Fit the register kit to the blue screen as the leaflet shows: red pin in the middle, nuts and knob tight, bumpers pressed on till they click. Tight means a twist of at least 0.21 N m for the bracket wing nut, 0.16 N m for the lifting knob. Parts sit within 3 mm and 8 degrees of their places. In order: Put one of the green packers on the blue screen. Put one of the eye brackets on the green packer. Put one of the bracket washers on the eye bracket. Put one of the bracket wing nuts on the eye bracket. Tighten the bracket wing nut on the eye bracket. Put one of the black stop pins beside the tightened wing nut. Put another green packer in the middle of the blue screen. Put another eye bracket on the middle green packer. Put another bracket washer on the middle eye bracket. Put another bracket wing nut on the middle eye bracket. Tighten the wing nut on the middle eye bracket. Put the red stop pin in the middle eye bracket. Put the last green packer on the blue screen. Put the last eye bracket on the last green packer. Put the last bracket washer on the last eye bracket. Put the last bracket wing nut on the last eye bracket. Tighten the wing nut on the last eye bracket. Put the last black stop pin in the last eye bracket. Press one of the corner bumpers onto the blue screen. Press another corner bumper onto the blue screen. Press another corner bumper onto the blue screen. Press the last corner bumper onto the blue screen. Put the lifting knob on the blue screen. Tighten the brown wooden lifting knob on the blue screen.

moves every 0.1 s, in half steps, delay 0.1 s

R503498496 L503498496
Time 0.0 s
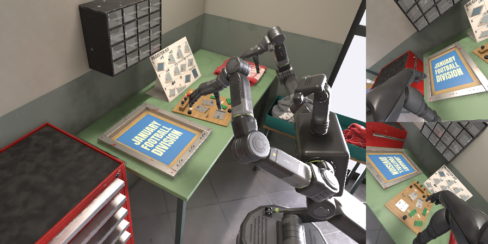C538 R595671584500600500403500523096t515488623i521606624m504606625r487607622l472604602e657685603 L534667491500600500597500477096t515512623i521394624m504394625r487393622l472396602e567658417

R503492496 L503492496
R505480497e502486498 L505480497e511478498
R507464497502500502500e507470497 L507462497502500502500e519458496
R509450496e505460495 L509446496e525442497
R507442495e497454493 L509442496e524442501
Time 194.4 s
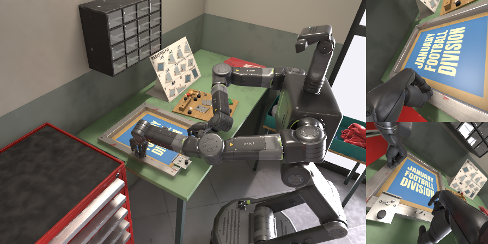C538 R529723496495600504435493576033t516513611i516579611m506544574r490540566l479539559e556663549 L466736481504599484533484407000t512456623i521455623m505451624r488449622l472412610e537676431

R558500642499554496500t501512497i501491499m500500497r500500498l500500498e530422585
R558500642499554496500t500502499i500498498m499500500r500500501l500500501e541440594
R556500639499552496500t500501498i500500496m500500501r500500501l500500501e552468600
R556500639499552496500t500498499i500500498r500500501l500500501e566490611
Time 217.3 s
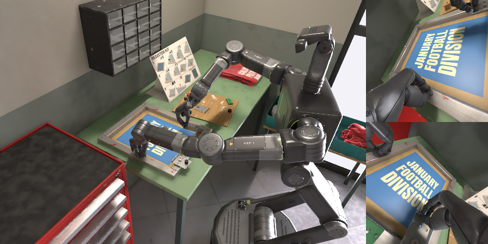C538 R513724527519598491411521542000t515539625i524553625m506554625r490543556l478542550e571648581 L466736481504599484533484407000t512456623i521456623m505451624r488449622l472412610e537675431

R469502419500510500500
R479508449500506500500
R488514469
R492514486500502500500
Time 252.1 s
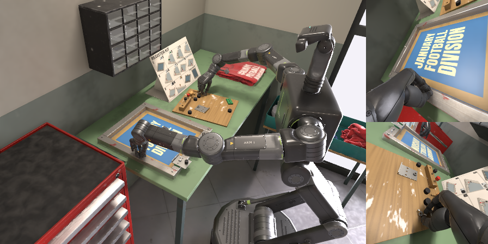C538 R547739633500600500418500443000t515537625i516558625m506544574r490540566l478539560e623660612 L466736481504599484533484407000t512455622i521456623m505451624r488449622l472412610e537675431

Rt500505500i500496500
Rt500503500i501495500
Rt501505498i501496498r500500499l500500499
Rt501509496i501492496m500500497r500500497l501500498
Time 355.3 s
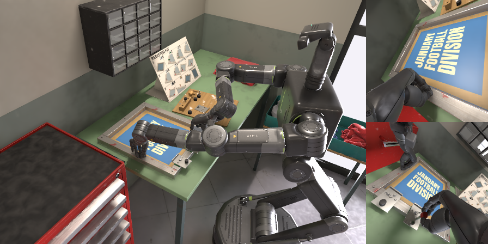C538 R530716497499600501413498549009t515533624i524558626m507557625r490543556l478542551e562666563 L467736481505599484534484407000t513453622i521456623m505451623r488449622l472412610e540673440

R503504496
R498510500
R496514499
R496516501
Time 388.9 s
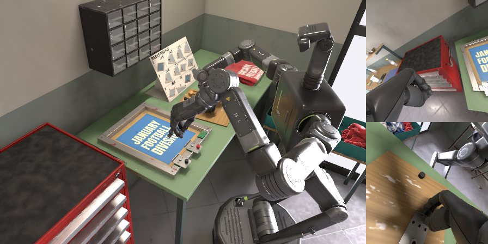C538 R549740586482598510584521450000t515538624i524553625m506554625r490540563l479539557e599656616 L509646421500600500600500499000t513452621i521455623m505449625r488449622l472412610e574641369

Rr500500497l500500498
Rr500500497l500500498
R502496498
R500474498500502500500r500501497l500501498
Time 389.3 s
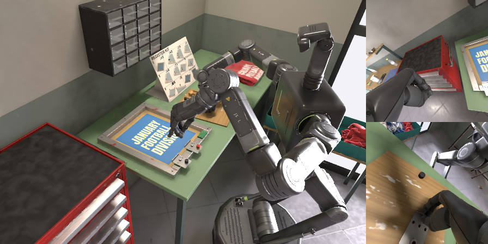C538 R549740586482598510584521450000t515538624i524553625m506554625r490540559l479540554e599656616 L509646421500600500600500499000t513452621i521455623m505449625r488449622l472412610e574641369

R497448493500510500500
R488426477500532500500
R481424460500558500500r500501499l500501499e509478504
R475442448500574500500
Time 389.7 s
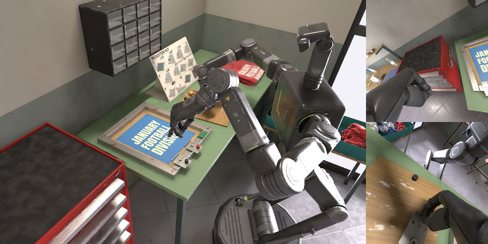C538 R548731584483598513577521439000t515539624i524554625m506554625r490541557l479541552e601655616 L509646422500600500600500499000t513452621i521455623m505449625r488449622l472412610e574641369

R472464446500580500500
R470484445500582500500i498494498r499501499
R470492445500584500500
R470496445500584500500
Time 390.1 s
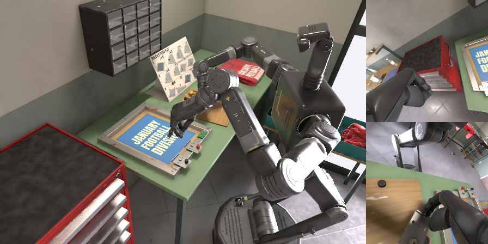C538 R543725574492598519536521409000t515539624i523554625m506554625r490542556l478541551e601653616 L509646421500600500600500499000t513452621i521455623m505449625r488449622l472412610e574642369

R470498445500584500500e496492499
R470498445500584502500e493490497
R470498445500584502500e493492497
R470498445500584502500e489492496
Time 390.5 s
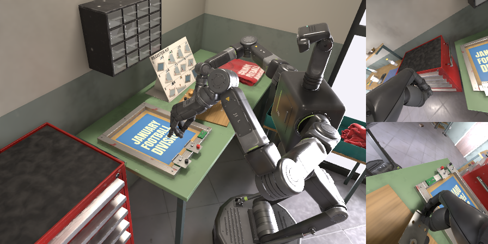C538 R537724564504598521482521404000t515539624i523554625m506554625r490542556l478542551e600652616 L509646421500600500600500499000t513452621i521455623m505449625r488449622l472412610e573642369

R471498448500582500500e478488490
R471498448500584500500e470484486
R471496448500584502500
R471498448500584502500
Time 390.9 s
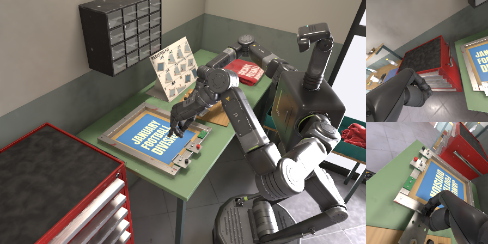C538 R531725554515598516435522427000t515539624i523554625m506554625r490542556l478542551e596649614 L509646421500600500600500499000t513452621i521455623m505449625r488449622l472412610e574641369

R471498448500584502500
R471498448500586500500
R473498448500584500500
R473496448500584500500e429492447
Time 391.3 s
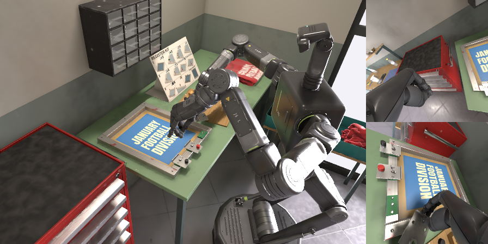C538 R526725544521598506406521473000t515539624i523554625m506554625r490542556l478542551e586648609 L509646421500600500600500499000t513452621i521455623m505449625r488449622l472412610e574642369

R473496450500584500500e426492439
R473496450500584500500e424492428
R475500452500580500500
R481506462502562502500
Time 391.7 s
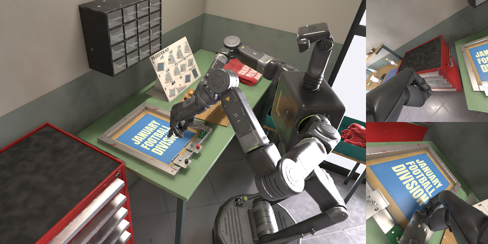C538 R520724534521598494406522525000t515539624i523554625m506554625r490542556l478542551e573647598 L509646421500600500600500499000t513452621i521455623m505449625r488449622l472412610e574641369

R490514476502540500500
R496510489500520500500
hold
hold
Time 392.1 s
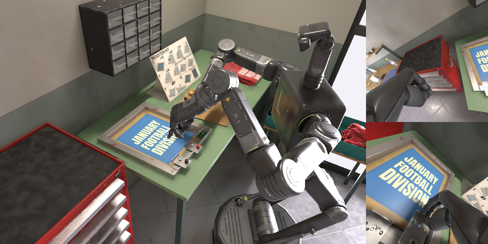C538 R518727529519598490415521548000t515539624i523554625m506554625r490542556l478542551e565648589 L509646421500600500600500499000t513452621i521455623m505449625r488449622l472412610e574641369

hold
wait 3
R502498502
hold
hold
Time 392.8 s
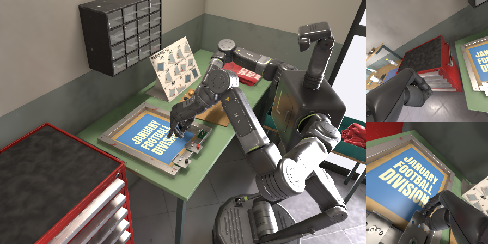C538 R518727529519598490415521548000t515539624i523554625m506554625r490542556l478542551e565648589 L509646421500600500600500499000t513452621i521455623m505449625r488449622l472412610e574641369

R502498502
hold
hold
Rt500511496m500496498r500501500
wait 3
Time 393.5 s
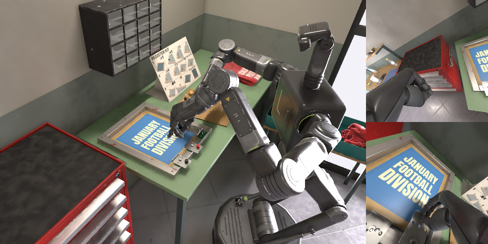C538 R518727529519598490415521548000t515539624i523553625m507554625r490543556l478542551e565648589 L509646421500600500600500499000t513452621i521455623m505449625r488449622l472412610e574641369

hold
R520498500500500502500
R537498499499498504500
R547498499499498506500
R545500499e508496510
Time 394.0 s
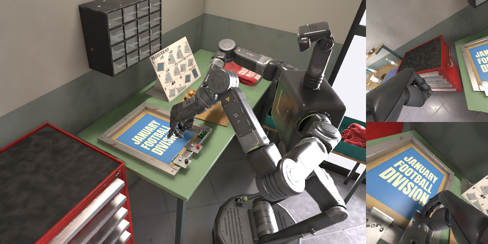C538 R521727529517598490415520548000t515539624i523553625m507554625r490543556l478542551e566648590 L509646421500600500600500499000t513452621i521455623m505449625r488449622l472412610e574641369

R541500498499500504500
R535500499
R529500499502500502500
R525504499500500502500
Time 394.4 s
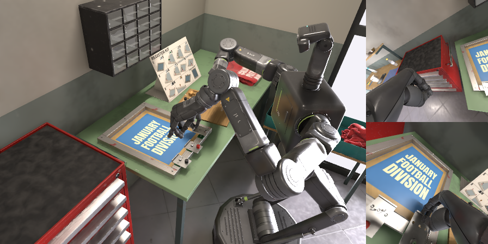C538 R528727529514598489414518547000t515539624i523553625m507554625r490543556l478542551e568648593 L509646421500600500600500499000t513452621i521455623m505449625r488449622l472412610e574642369

R519504498
R514504501
hold
hold
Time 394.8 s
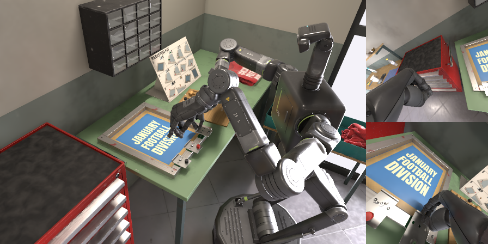C538 R532728528514598489414517547000t515539624i523553625m507554625r490543556l478542551e568649593 L509646421500600500600500499000t513452621i521455623m505449625r488449622l472412610e574642369

hold
R502502500
R502504500
R502508500
R500506500
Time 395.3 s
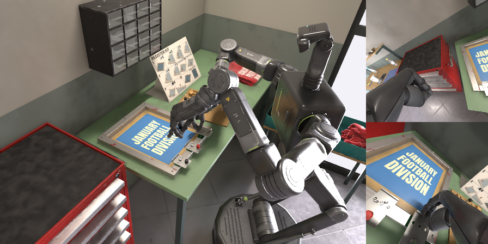C538 R532729529514598489414517547000t515539624i523553625m507554625r490543556l478542551e568649593 L509646421500600500600500499000t513452621i521455623m505449625r488449622l472412610e574642369

hold
hold
hold
R502494500t502511496
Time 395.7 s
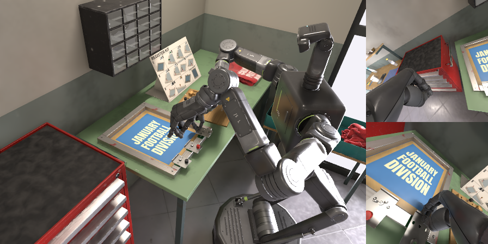C538 R532730529514598489414517547000t515539624i523554625m507554625r490543556l478542551e568650593 L509646421500600500600500499000t513452621i521455623m505449625r488449622l472412610e574642369

R502486500
R502478500
R502476500
R502482500
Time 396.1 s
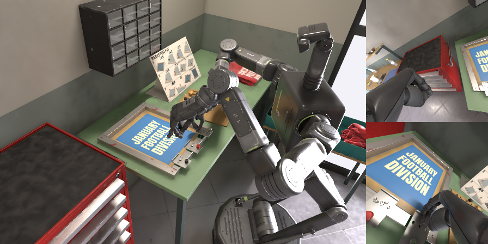C538 R532728529514598489414517547000t515539624i523554625m507554625r490543556l478542551e568649594 L509646421500600500600500499000t513452621i521455623m505449625r488449622l472412610e574642369

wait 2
R502498500
hold
R492492500
R469482502
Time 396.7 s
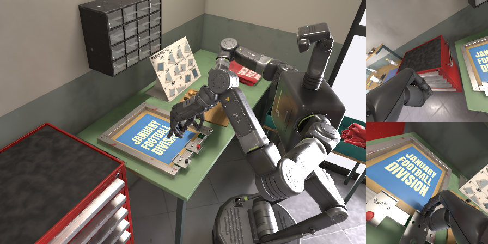C538 R532726528514598489414517547000t515539624i523554625m507554625r490543556l478542551e569648594 L509646421500600500600500499000t513452621i521455623m505449625r488449622l472412610e574642369

R448480504e494486491
R438488504e489490486
R444502503e485498481
R461514503
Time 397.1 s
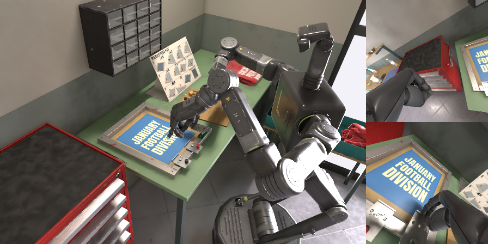C538 R524723529514598489414517547000t515539624i523554625m507554625r490543556l478542551e568646592 L509646421500600500600500499000t513452621i521455623m505449625r488449622l472412610e574641369

R481512502
R496510501502500502500
hold
R502498500
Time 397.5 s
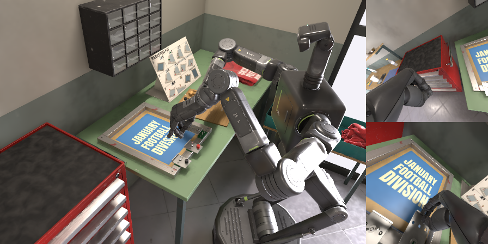C538 R518726529514598489414517547000t515539624i523554625m507554625r490543556l478542551e566648590 L509646421500600500600500499000t513452621i521455623m505449625r488449622l472412610e574641369

hold
hold
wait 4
R518498500
R535498499
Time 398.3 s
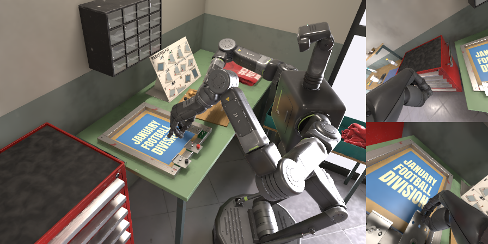C538 R518726529513599490413516547000t515539624i523554625m507554625r490543556l478542551e566648590 L509646421500600500600500499000t513452621i521455623m505449625r488449622l472412610e574641369

R545498499
R543500498
R539502497500502500500
R535502497
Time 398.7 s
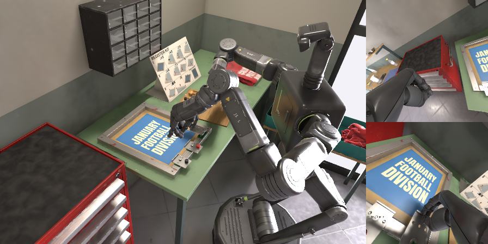C538 R525726529513599490413516547000t515539624i523554625m507554625r490543556l478542551e567648592 L509646421500600500600500499000t513452621i521455623m505449625r488449622l472412610e574641369

R531502498e502498502
R525502499e502496502
R516504499
R512504500
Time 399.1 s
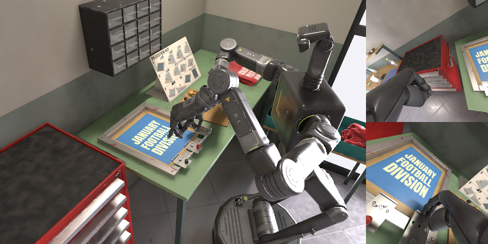C538 R531727528513599490414516548000t515539624i523554625m507554625r490543556l478542551e568648593 L509646421500600500600500499000t513452621i521455623m505449625r488449622l472412610e574642369

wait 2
R502498500
L502498500
hold
R502500500
R502504500
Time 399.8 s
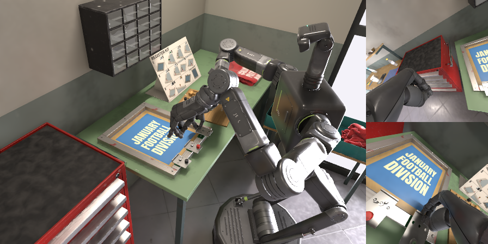C538 R532728528513599490414516548000t515539624i523554625m507554625r490543556l478542551e568649593 L509646421500600500600500499000t513452621i521455623m505449625r488449622l472412610e574641369

R502506500
R502506500
R500504500
hold
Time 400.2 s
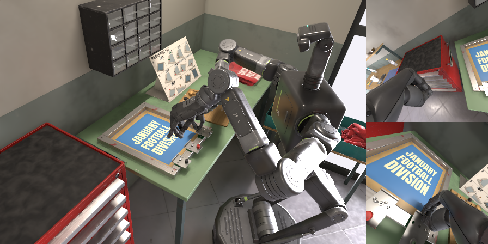C538 R532729528513599490414516548000t515539624i523554625m507554625r490543556l478542551e568650593 L509646421500600500600500499000t513452621i521455623m505449625r488449622l472412610e574641369

hold
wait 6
R502508500
R502516500
R504518501
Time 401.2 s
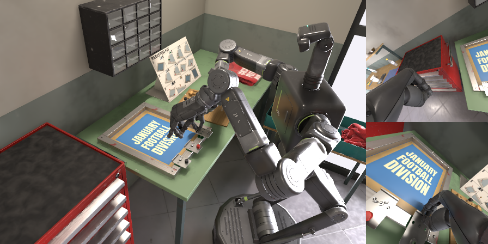C538 R532730528513599490414516548000t515539624i523554625m507554625r490543556l478542551e567650593 L509646421500600500600500499000t513452621i521455623m505449625r488449622l472412610e574641369

R502510500
hold
hold
hold
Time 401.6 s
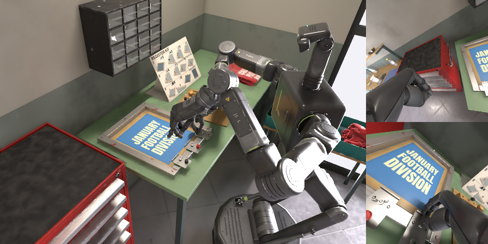C538 R532733528513599490414516548000t515539624i523554625m507554625r490543556l478542551e567652592 L509646421500600500600500499000t513452621i521455623m505449625r488449622l472412610e574641369

hold
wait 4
Rt501508498m499497499
Rt500503499i500498499m500499499
Rt500499500i500501500m500501500
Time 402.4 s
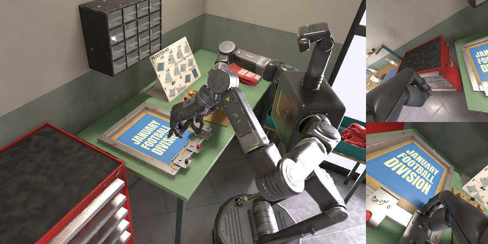C538 R532733528513599490414516548000t515538624i523554625m507554625r490543556l478542551e567652592 L509646421500600500600500499000t513452621i521455623m505449625r488449622l472412610e574641369

Ri500502500
Rt500499500i500502500m500502500
Rt500498500i500503500m500503500
Rt500496500i500504500m500504500
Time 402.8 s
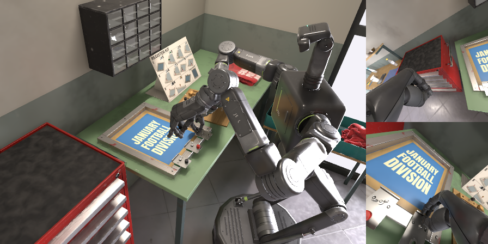C538 R532733528513599490414516548004t515537624i523555625m507555625r490543556l478542551e567652592 L509646421500600500600500499000t513452621i521455623m505449625r488449622l472412610e574641369

Rt500497500i500505500m500505500r500499502l500499501
Rt500498500r500498504l500499504
Rt500499500r500499503l500499503
Ri501501500r500499506l501498504
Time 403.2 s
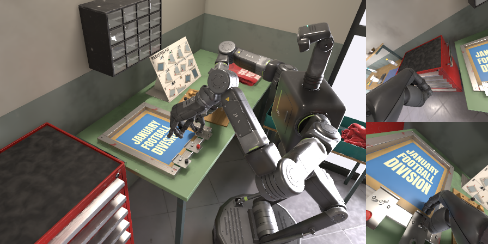C538 R532733528513599490414516548012t515533624i523560625m507560625r490542558l478541553e567652592 L509646421500600500600500499000t513452621i521455623m505449625r488449622l472412610e574641369

R502496500l501499504
R502492500r500499505l501499504
R502486500r500500502l500500502
R502480502r500500502l500500502
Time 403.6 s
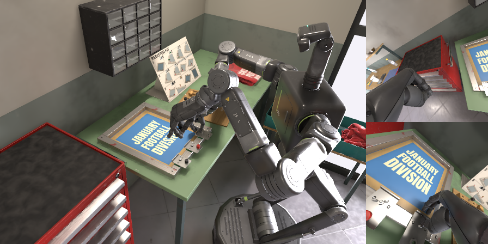C538 R532732528513599490414516548013t515533624i524561625m507561625r490540564l479539558e567652592 L509646421500600500600500499000t513452621i521455623m505449625r488449622l472412610e574641369

R502468500
R502456500e506472503
R502462500
hold
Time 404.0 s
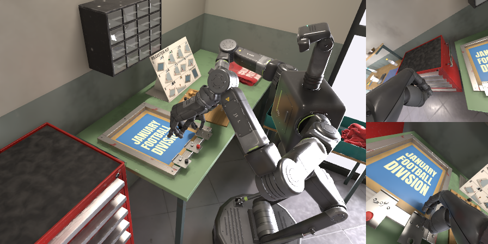C538 R532727528513599490414516548013t515533624i524561625m507561625r490540566l478539560e568649593 L509646421500600500600500499000t513452621i521455623m505449625r488449622l472412610e574641369

hold
R502498500
hold
Rt500499501i500502501
Rt499490502i499512503m499493495
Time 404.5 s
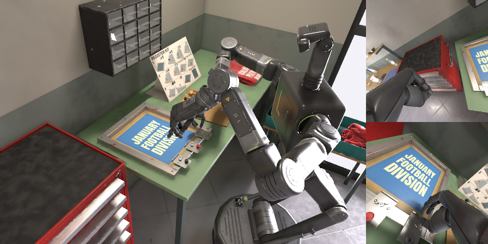C538 R532725528513599490414516548013t515533624i524561625m507561625r490540566l478539560e568647593 L509646421500600500600500499000t513452621i521455623m505449625r488449622l472412610e574641369

Rt500475503i497527503m498483478
Rt500463500i494536499m499484463
Rt501465497i495532496m500491463
Ri494519495m501499473
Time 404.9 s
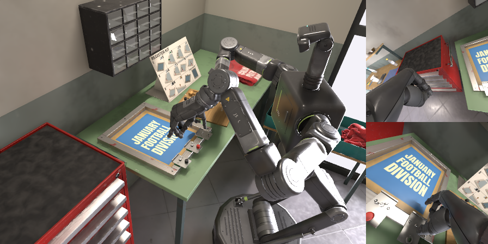C538 R532725528513599490414516548050t515503627i520593627m505544595r490540566l478539560e568647593 L509646421500600500600500499000t513452621i521455623m505449625r488449622l472412610e574641369

hold
Rt500496499m501500493
hold
hold
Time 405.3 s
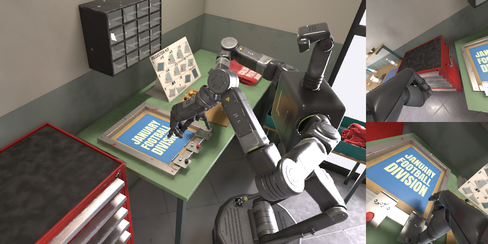C538 R532725528513599490414516548072t515488623i515606623m506544575r490540566l478539560e568647593 L509646421500600500600500499000t513452621i521455623m505449625r488449622l472412610e574641369

R493498525502484502500t500503501i500491502
R483498554503464505500t500508501i500485502
R474498591503442507500t500512501i500483496
R469498608503428507500t500512501i500487492
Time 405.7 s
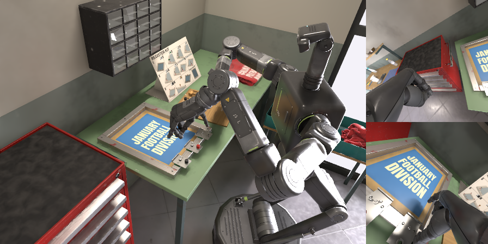C538 R530725535513599493407514535061t515493624i515594625m507544574r490540566l478539560e572647598 L509646421500600500600500499000t513452621i521455623m505449625r488449622l472412610e574642369

R468498614501426506500t500510497i500489484e613504579
R467498608501428506500t500510492i501489487e597502558
R471498598498434508500t500512483i501490491e578502542
R473498586498440508500t500510485i501490497
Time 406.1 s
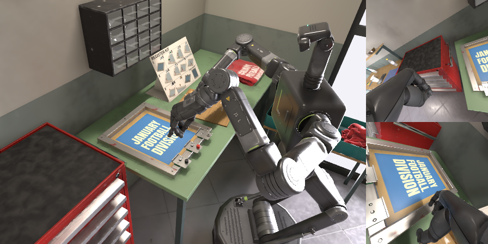C538 R523725556511599499401511488038t516508620i516577609m507544574r490540566l478539560e592648612 L509646422500600500600500499000t513452621i521455623m505449625r488449622l472412610e574641369

R477498579501446506500t501511489i501494499
R477496577501448506500t501511496i501495500e528518512
R477496577499448506500t501511499i500495500e519530508
R477498577499448506500t500503500i500497499l501500499e507534503
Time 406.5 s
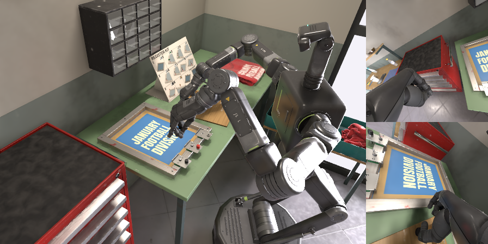C538 R518725571507600502411507455020t517522606i517569608m507544574r490540566l478539560e601649616 L509646421500600500600500499000t513452621i521455623m505449625r488449622l472412610e574641369

R477496577499446506500t500496500i500499500l501500500e494534499
R475498585497440506500t501500500i500499500e477538491
R472500594497434504500t500503500e455546481
R472508594495434505500t500504500
